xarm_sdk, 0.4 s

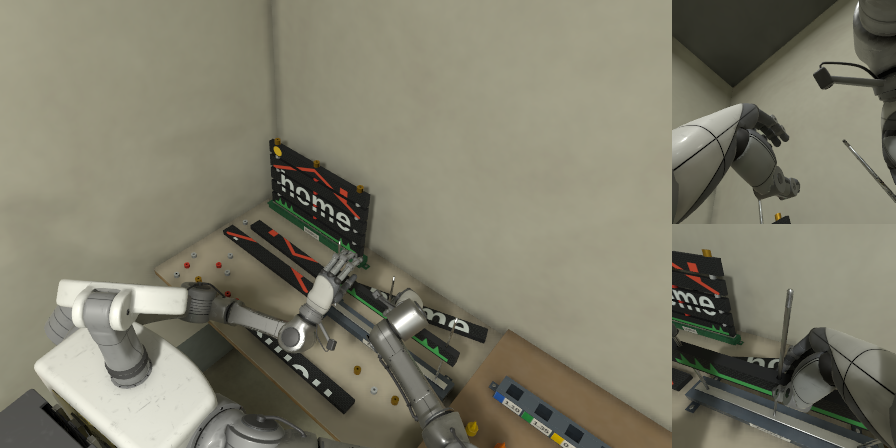R 665 -218 189, 7 46 -88, 99 -13 1, 14, tips 16 35 134, 25 65 136, 7 65 135, -11 47 60. L 624 -116 326, 99 -14 -1, -1 -1 -100, 60, tips 12 -13 134, 25 -88 136, 7 -89 135, -11 -89 131. Base. Camera -131 -519 1270, 62 39 -68, 56 -83 4
right.set_servo_cartesian([664.5, -218.2, 189.4, 179.1, -28.0, 82.8])
right.set_gripper_position(114)
right.move_thumb(16.0, 35.1, 133.8)
right.move_index(24.8, 65.1, 135.7)
right.move_middle(6.6, 65.2, 134.5)
right.move_ring(-11.0, 47.1, 60.3)
left.set_servo_cartesian([624.2, -115.6, 325.7, -90.3, -0.5, -97.8])
left.set_gripper_position(489)
left.move_thumb(12.4, -12.7, 134.0)
left.move_index(25.2, -88.2, 135.5)
left.move_middle(6.9, -88.9, 135.2)
left.move_ring(-11.1, -89.1, 131.4)
base.move(0.0, 0.0, 0.0)

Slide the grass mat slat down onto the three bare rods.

right.set_servo_cartesian([664.9, -218.0, 114.2, 179.1, -28.0, 82.7])
right.set_gripper_position(0)
right.move_thumb(16.5, 69.1, 118.8)
right.move_index(22.0, 45.1, 127.7)
right.move_middle(5.8, 50.0, 127.2)
right.move_ring(-11.0, 46.5, 60.2)
left.set_servo_cartesian([624.0, -115.8, 325.9, -90.3, -0.5, -97.8])
left.set_gripper_position(490)
left.move_thumb(12.6, -12.2, 134.0)
left.move_index(25.2, -88.4, 135.6)
left.move_middle(6.9, -89.0, 135.2)
left.move_ring(-11.1, -89.7, 131.4)
base.move(0.0, 0.1, 0.0)
